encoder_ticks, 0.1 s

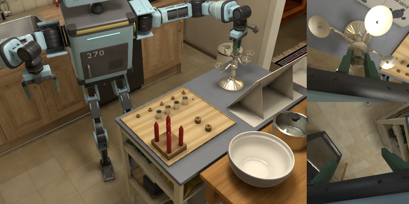R joints 135 72 -96 121 -74 101 -129, 378 -346 290, 0 0 -100, 0 100 0, 110. L joints 97 95 -66 82 90 -101 -166, 336 683 237, 0 0 -100, 45 -89 0, 29. Torso joints 459. Base. Camera 1551 -259 1077, -73 26 -63, 37 93 -4
3583,2867,961,3428,1209,3201,575,110,3148,3125,1298,2975,3067,901,154,29,459,0,0,2048

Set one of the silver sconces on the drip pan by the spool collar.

3583,2867,961,3428,1208,3201,575,110,3148,3125,1298,2975,3067,901,154,39,459,0,0,2048
